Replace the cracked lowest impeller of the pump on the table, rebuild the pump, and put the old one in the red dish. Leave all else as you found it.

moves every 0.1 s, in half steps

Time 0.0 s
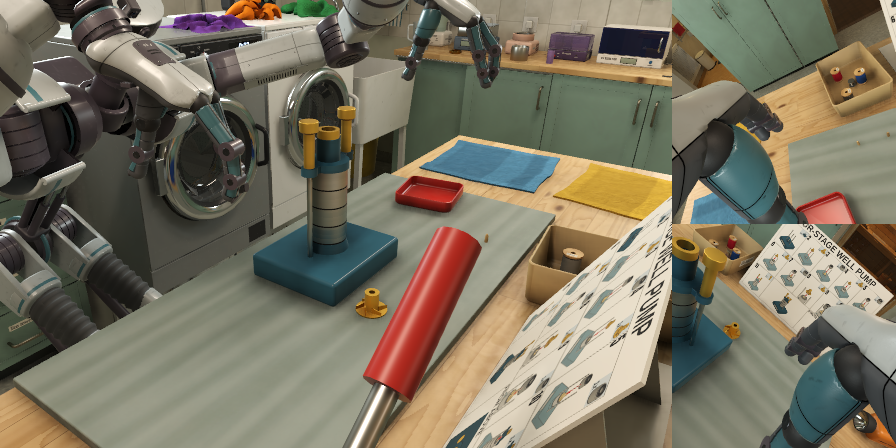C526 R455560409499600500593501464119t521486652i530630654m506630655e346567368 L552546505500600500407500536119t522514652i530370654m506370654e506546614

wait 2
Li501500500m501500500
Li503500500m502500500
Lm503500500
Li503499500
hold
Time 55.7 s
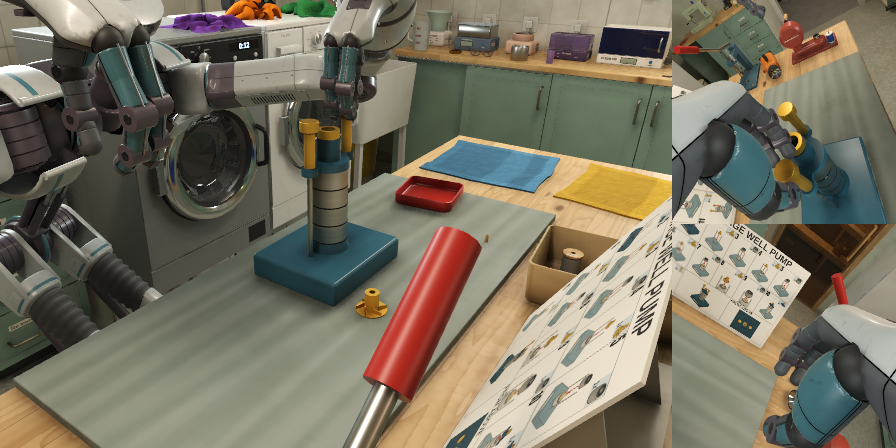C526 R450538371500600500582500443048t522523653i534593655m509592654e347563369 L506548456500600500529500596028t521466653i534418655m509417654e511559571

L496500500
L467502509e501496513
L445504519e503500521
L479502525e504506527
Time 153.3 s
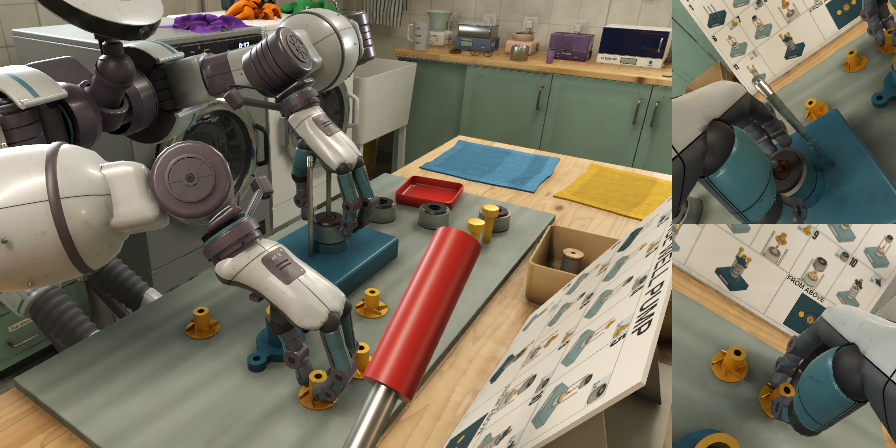C526 R496607372509600498582492444008t521546652i534573654m509575654e355569368 L499591446500600501418500558062t521483653i533401655m509401655e507541574

Lt500496500i500504500m500504500
L500502500t500495500i500505500m500506500
Lt500495500i500505500
Lt500496500i500506500m500506500
Lt500501500i500501499m500501499
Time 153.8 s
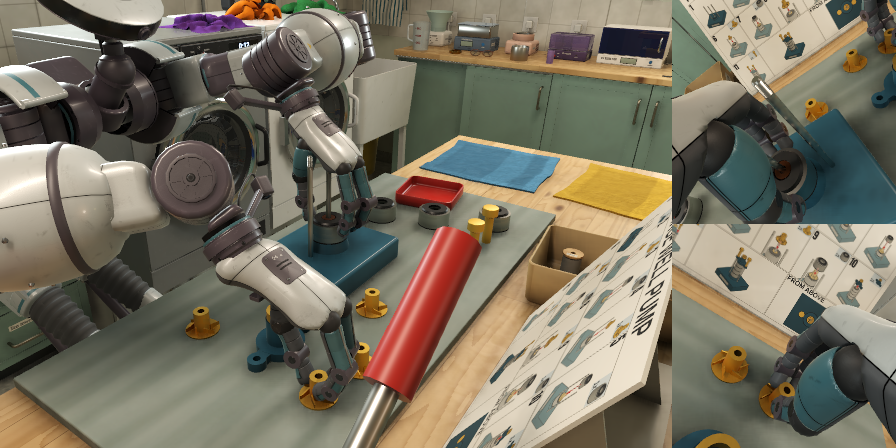C526 R496607372509600498582492444008t521546652i534573654m509575654e355569368 L499591446500600501418500558053t521480653i534406655m509406655e507541574

Lt501491499i500504499m500505498
Lt501480497i499508498m500509497
Lt502473495i499512498m499512497
hold
L501498502t502474495i499514498m499514497
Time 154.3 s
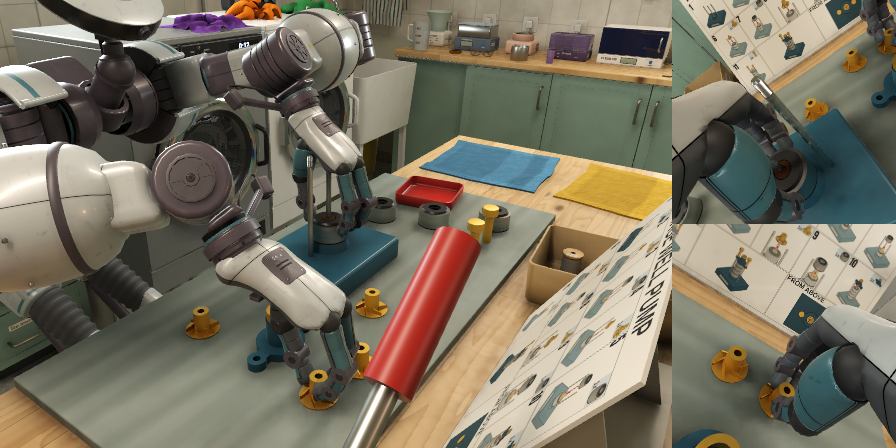C526 R496607372509600498582492444008t521546652i534573654m509575654e355569368 L499591446500600501418500558050t522477653i534407654m508407654e507541574

L500480500
L500458500
L500428500e490466502
L500408500e486454502
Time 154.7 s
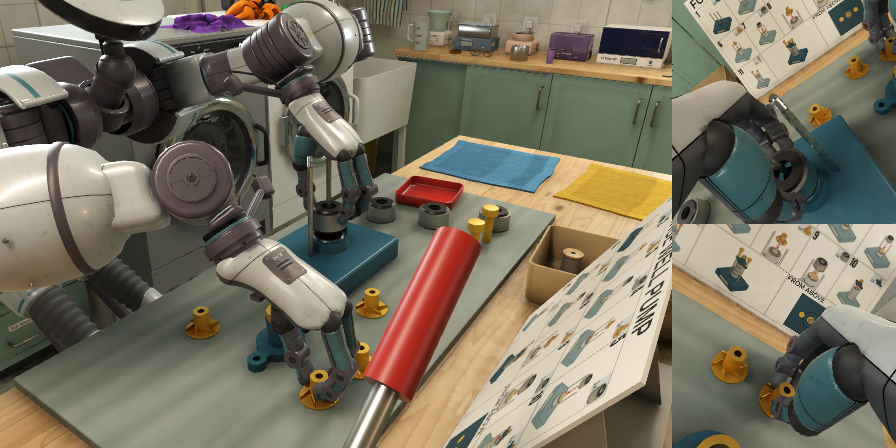C526 R496607372508600498582492444008t521546652i534573654m509575654e355569368 L499584447500600501418500558050t522478653i534407654m508408655e506538574

L499394498e482448499
L497396499e481450498
L499398498e480452496
L500404500e480454496
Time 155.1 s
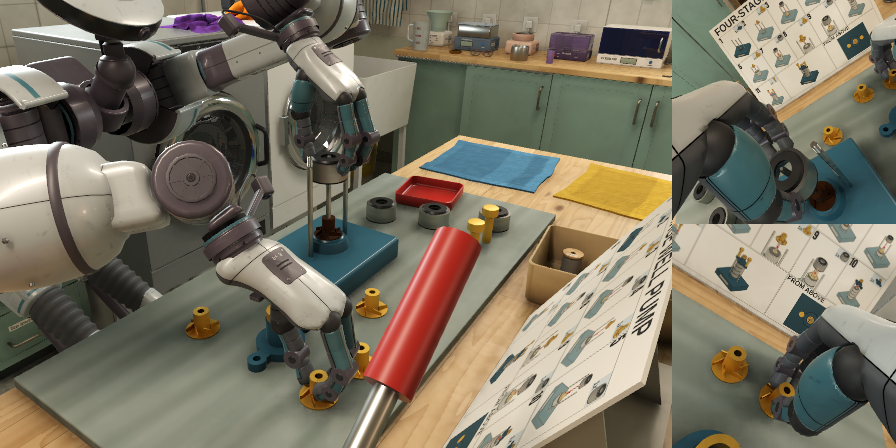C526 R496607372508600498582492444008t521546652i534573654m509575654e355569368 L499563446500600500418500558050t522478653i534407654m508408655e503528574

L500424500e485466496
L500444500e488474499
L502470499
hold
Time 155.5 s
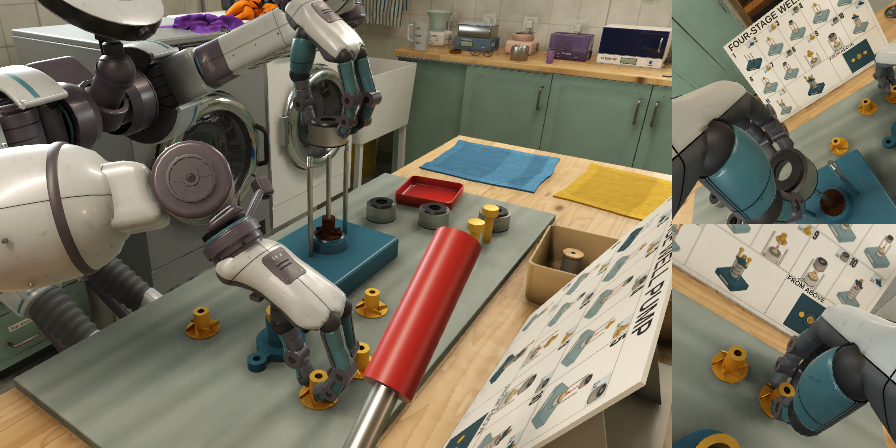C526 R496607372508600498582492444008t521546652i534573654m509575654e355569368 L499551447500600500418500558050t522478653i534407654m508408655e500522573

hold
hold
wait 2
L502502499
hold
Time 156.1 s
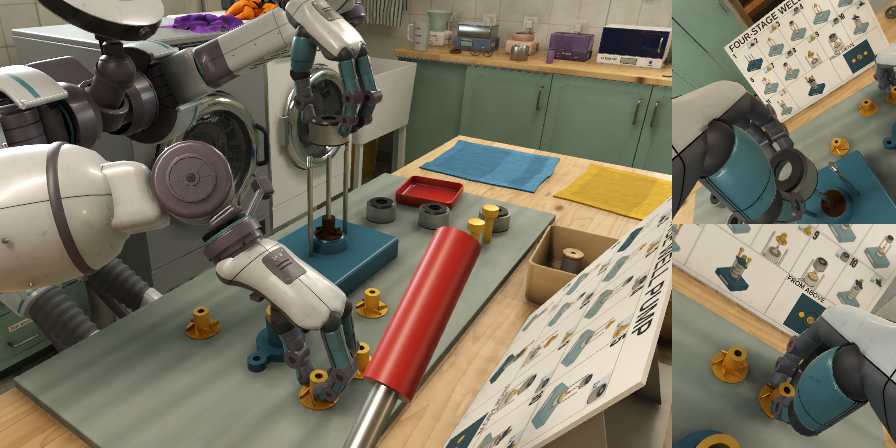C526 R496607372509600498582492444008t521546652i534573654m509575654e355569368 L499551446500600500418500558050t522478653i534407654m508408655e500522573

hold
hold
Rt501515495i498493498m499491496 L515494509
R500500500t500505499i499498500m500497499 L533488520t501473494m501512497
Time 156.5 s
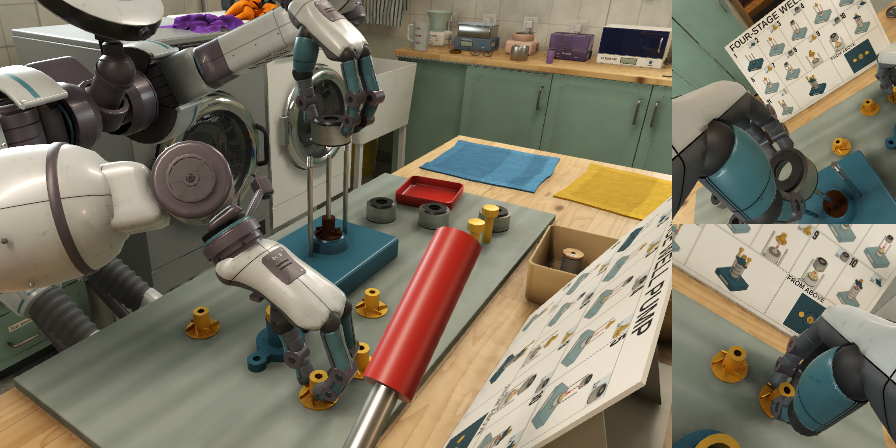C526 R496607372509600498582492444008t521546652i534574654m509575654e355569368 L501551447500600500418500558050t522478653i534407654m508408655e500523573

Rt500499500i500501500m500501500 L558490535
L574496545
Rt500499500m500501500 L586502553e512518559
R500496500i500501500m500501500 L592506557
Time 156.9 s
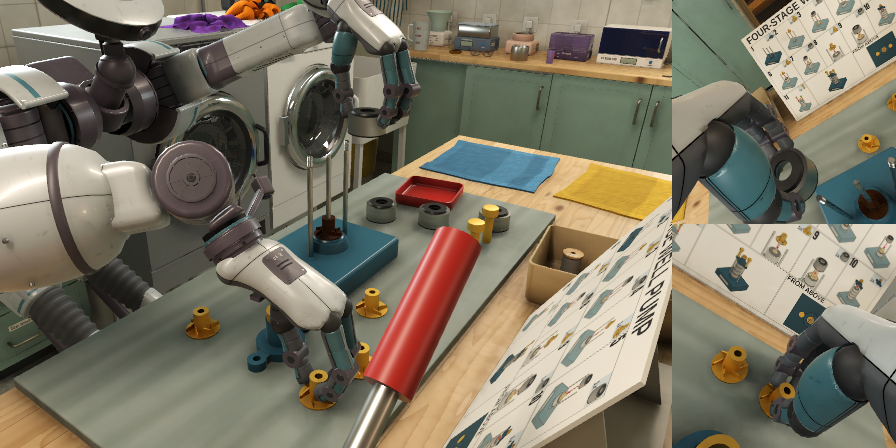C526 R496607372508600498582492444012t521543653i534575654m509577654e355569368 L516550456500600500418500558050t521478653i534407654m510407655e503526582

R500476500t500498500i500503500m500503500 L596516559
R500454500t500491500i500508500m500507500 L593526558
R501436502t500487500i499512500m500510500 L592536557e512538554
R502432504t500488500i499509500 L589544554e509536553
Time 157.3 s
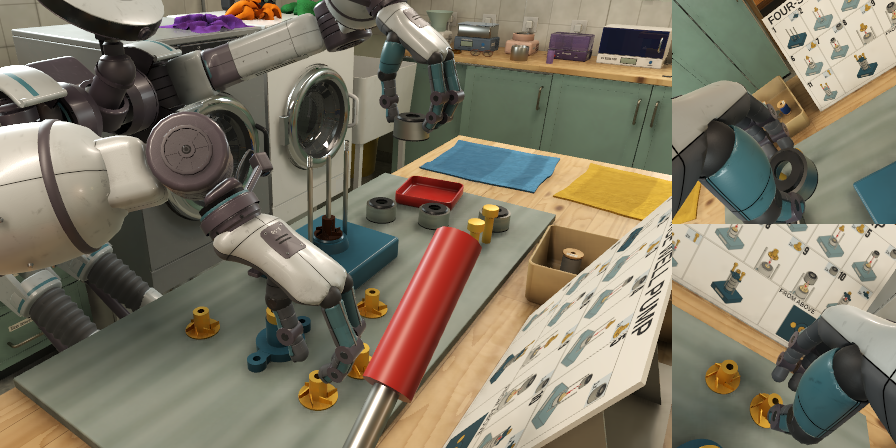C526 R496598372509600498582492444031t521534653i534585654m509585654e356567368 L535556468499600500418499558050t521478653i534407654m510407655e505533593

R504440514500492500500m500504500 L586548553499500498500e508538551
R510454526499482503500 L586548553e508542547
R517470541499474503500t500499501 L586552553e507540543
R524484553499470503500 L586552553e505538540
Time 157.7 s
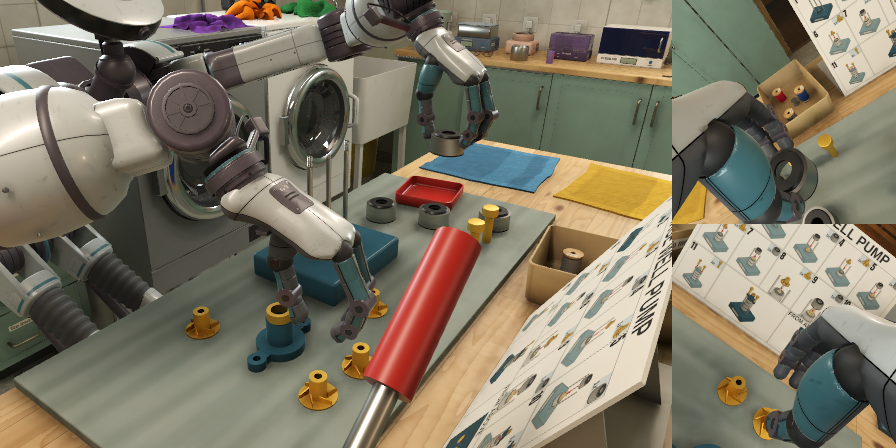C526 R498589378508600498589492455038t521529653i533587654m509587654e359564368 L552566479500600500418500558050t521478653i534407654m510407655e507541602

R529494564499466503500 L586550553e504540538
R530500570499464503500 L586548553e503536531
R530500574501464502500 L588548552e502532528
R531504576501462502500e537496505 L586550553e502536523
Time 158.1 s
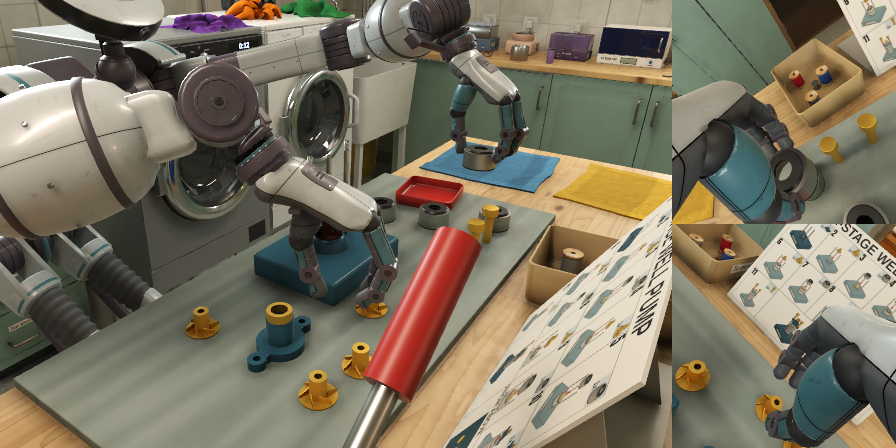C526 R504589393506600499597494478038t521529653i533587654m509587654e365563369 L569576489500600500419500558050t521478653i534407654m510407655e508548609

R530504574499462503500 L584552554e504534522
R532498573499462503500 L582548548
R530504574500462504500 L568560543t503474494i498513498m499513496
R530504570501464502500 L555566534
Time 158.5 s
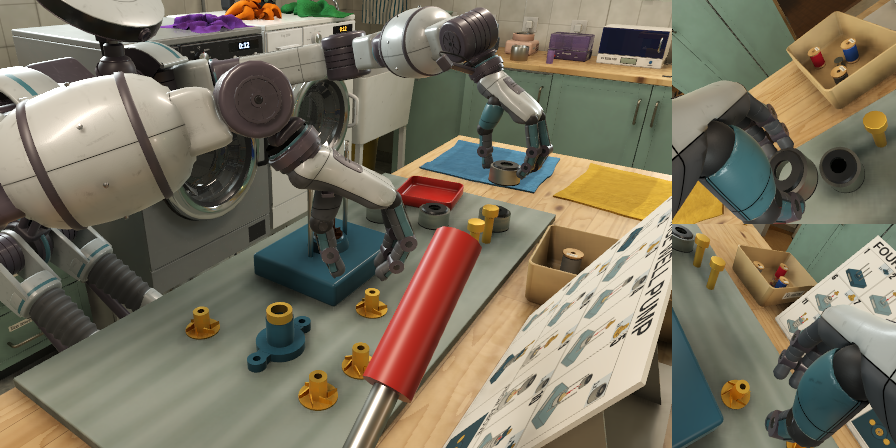C526 R510590408504600500600496505038t521529653i533587654m509587654e375563370 L585587499500600500419500558050t521478653i534407655m509407655e508555612

R527518558501468502500e536502506 L534580522e500536515
R517530543501476502500 L517584512
R511538528501486502500 L503570503
R504540514 L500554500
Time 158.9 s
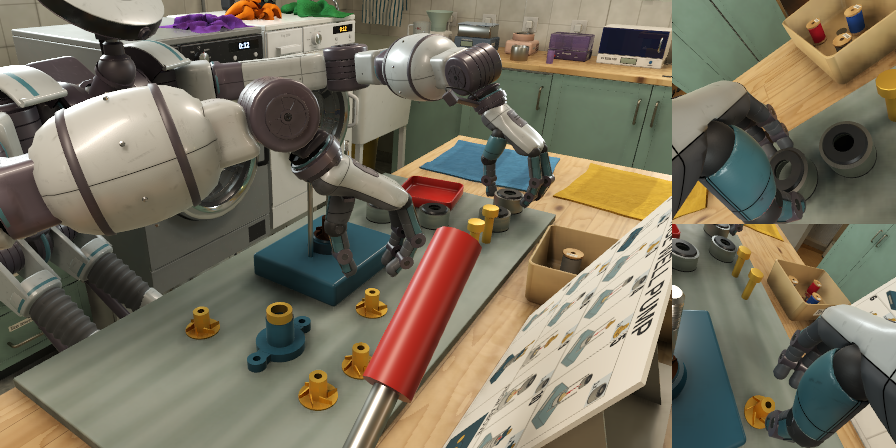C526 R514596416503600500598497519038t521529653i533587654m509587654e381564371 L588603501500600500418500558050t522478653i534407655m509408655e509563614

R503526505502498499500 L499528498
R500510500
L498506501
hold
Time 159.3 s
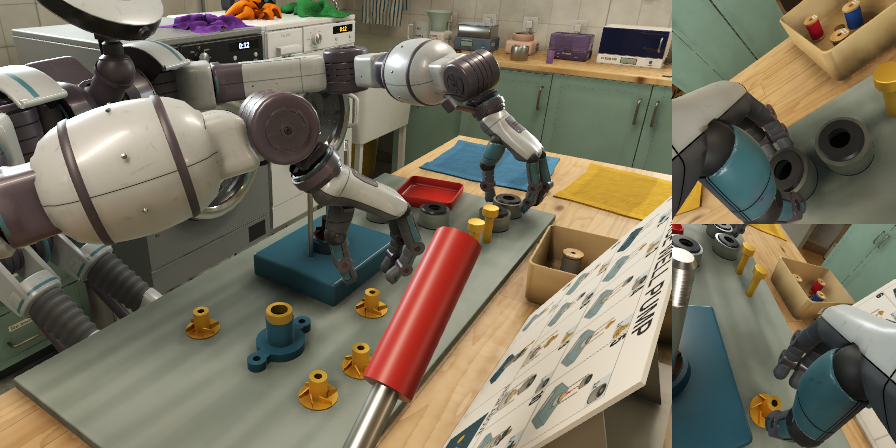C526 R514598416503600501598497520038t521529653i533587654m509587654e381566371 L588605501501600500418501558050t522478653i533407655m509408654e509565615

hold
hold
hold
R502500499
R504502498
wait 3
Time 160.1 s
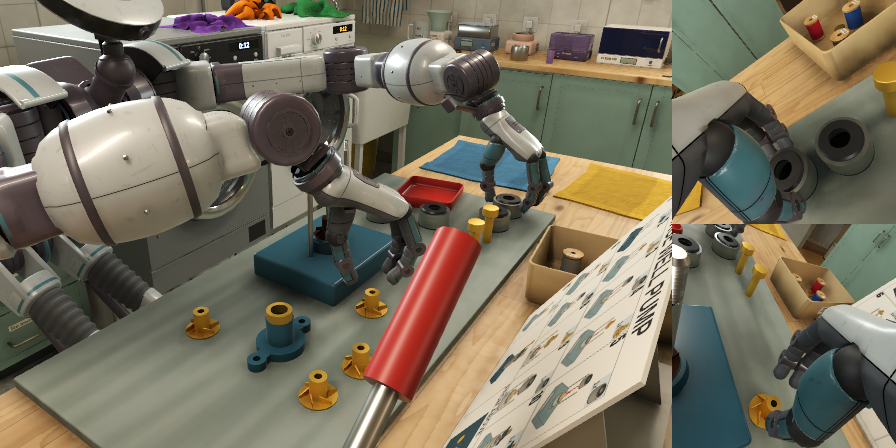C526 R514598416503600501598497520038t521529653i533587654m509587654e381566371 L588605501501600500418501558050t522478653i533407655m509408654e509565615

R499518498t500503500m500498500
R500534496t500506500i500496501m500495500
R499544494
R501536497t500505500i500496500m500495500
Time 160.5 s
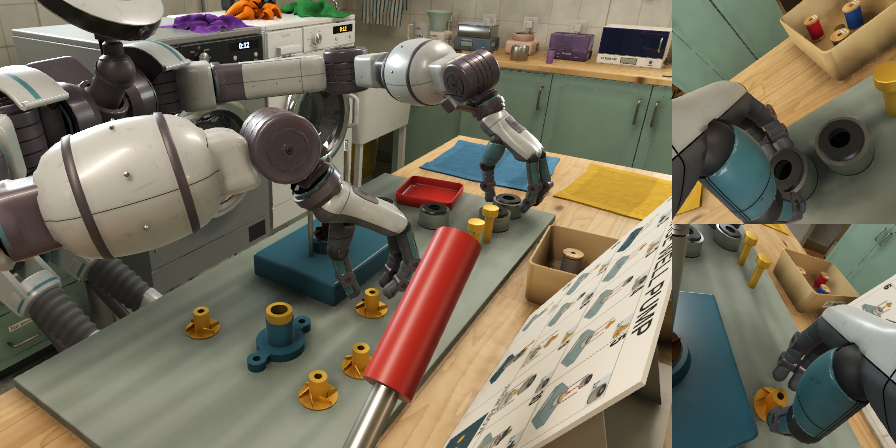C526 R514604415503600501598497520029t521534653i533584655m509583654e380568371 L588605501501600500418501558050t522478653i533407655m509408654e509565615

R500522500t501500500m500499500 Lt501473495m500512497
R500510500t501506498i500495499m500497499
Rt500501500i500499500m500499500
Rt500502500m500499500
Rt500509498i500497499m500495499
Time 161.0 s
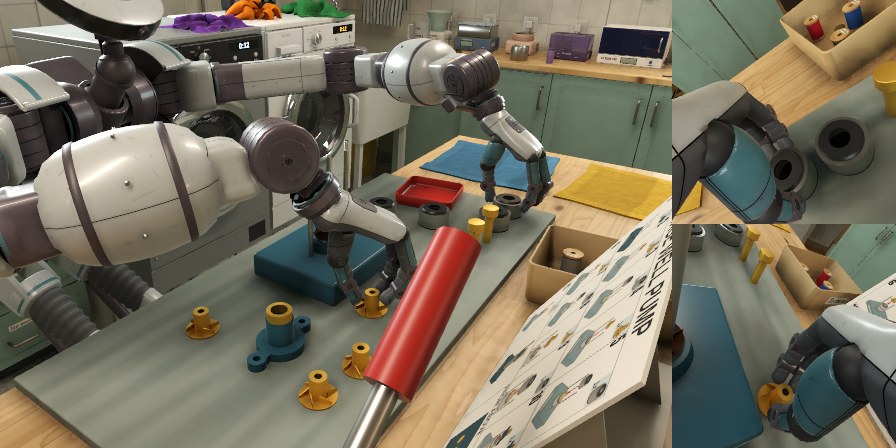C526 R514606415503600501598497520023t522537653i533581654m509581654e380569371 L588605501501600500418501558050t522478653i533407655m509408655e509565615

Rt500501500i500497500m500498500
R503502501t500503500i500496500m500496500
Rm500497501
Ri500496500m500496500
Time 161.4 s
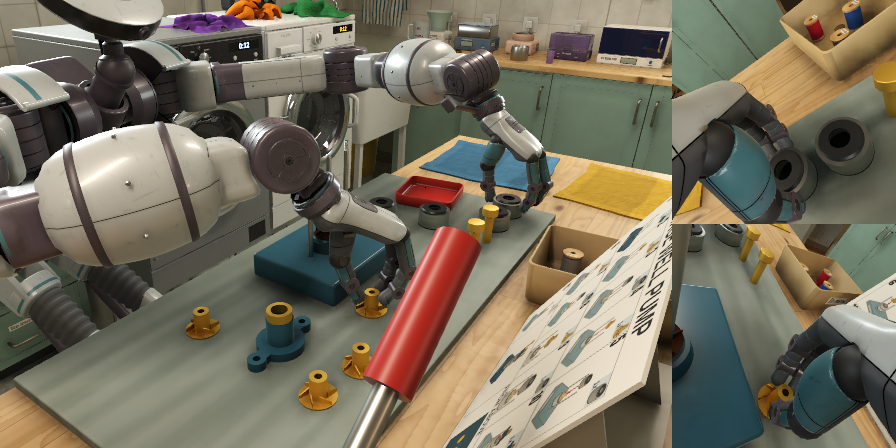C526 R514606416503600501598497520015t522541653i533577654m509576654e380569371 L588605501501600500418501558050t522478653i533407655m509408655e509565615

Rt500503500i500496500m500495500
Rt500500501i500496500m501500500
Rt499500500i500501500m500499500
Rt501510497i499497499m500496498
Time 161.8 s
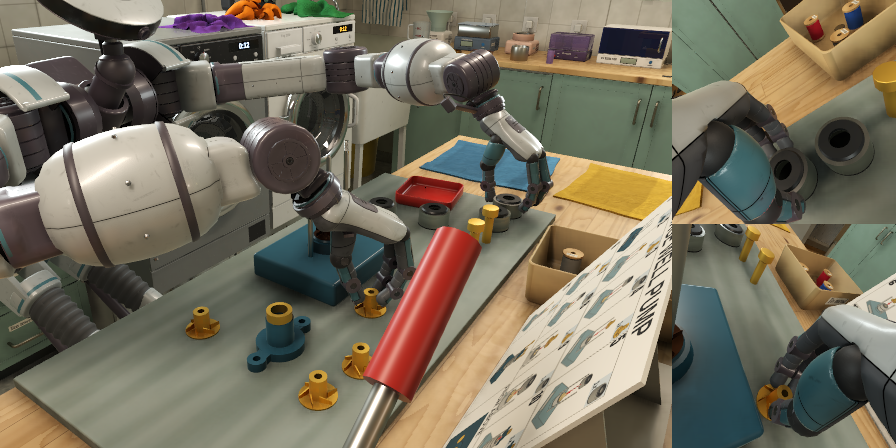C526 R514606416503600501598497520013t521541654i534574655m509575655e380569371 L588605501501600500418501558050t522478653i533407655m509408655e509565615

Rt502520493i499492497m499491496
Rt503524491i498489496m499488495
R502488499i498489496m499489495
R502464499t502522492i498488496m499489495e505480502
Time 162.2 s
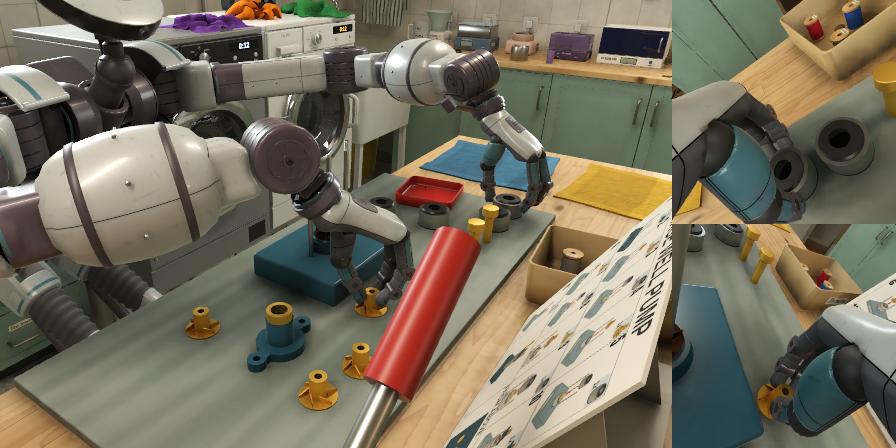C526 R514606415503600501598497520008t522545652i533574654m509573654e380569371 L588605501501600500418501558050t522478653i533407655m509408655e509565615

R500446500
R498444501
R500460500
R502480499
